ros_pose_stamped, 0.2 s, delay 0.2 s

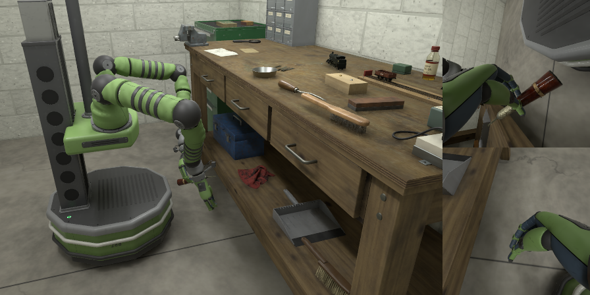R 469 -331 307, 42 35 -84, -17 -88 -45, 10, tips 15 29 146, 23 54 144, 6 54 143. L 431 -106 320, 43 -34 -83, 64 77 2, 23, tips 15 -23 147, 23 -61 144, 6 -62 144. Camera 90 -1688 1230, 27 87 -41, 95 -30 -1
right_pose: {position: {x: 0.4695, y: -0.3311, z: 0.3067}, orientation: {x: -0.950, y: 0.130, z: -0.190, w: 0.209}}
right_gripper: {position: 0.0104}
right_thumb: {thumb_x: 0.0149, thumb_y: 0.0287, thumb_z: 0.1462}
right_index: {index_x: 0.0228, index_y: 0.0541, index_z: 0.1435}
right_middle: {middle_x: 0.0061, middle_y: 0.0542, middle_z: 0.1435}
left_pose: {position: {x: 0.4314, y: -0.1056, z: 0.3200}, orientation: {x: 0.327, y: 0.900, z: -0.089, w: 0.274}}
left_gripper: {position: 0.0232}
left_thumb: {thumb_x: 0.0150, thumb_y: -0.0233, thumb_z: 0.1471}
left_index: {index_x: 0.0230, index_y: -0.0615, index_z: 0.1437}
left_middle: {middle_x: 0.0056, middle_y: -0.0615, middle_z: 0.1443}

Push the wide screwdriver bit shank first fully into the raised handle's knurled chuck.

right_pose: {position: {x: 0.4695, y: -0.3309, z: 0.3539}, orientation: {x: -0.950, y: 0.130, z: -0.190, w: 0.210}}
right_gripper: {position: 0.0102}
right_thumb: {thumb_x: 0.0148, thumb_y: 0.0277, thumb_z: 0.1458}
right_index: {index_x: 0.0228, index_y: 0.0539, index_z: 0.1437}
left_pose: {position: {x: 0.4313, y: -0.1058, z: 0.3678}, orientation: {x: 0.328, y: 0.900, z: -0.089, w: 0.274}}
left_gripper: {position: 0.0081}
left_thumb: {thumb_x: 0.0173, thumb_y: -0.0465, thumb_z: 0.1464}
left_index: {index_x: 0.0209, index_y: -0.0449, index_z: 0.1370}
left_middle: {middle_x: 0.0054, middle_y: -0.0522, middle_z: 0.1401}
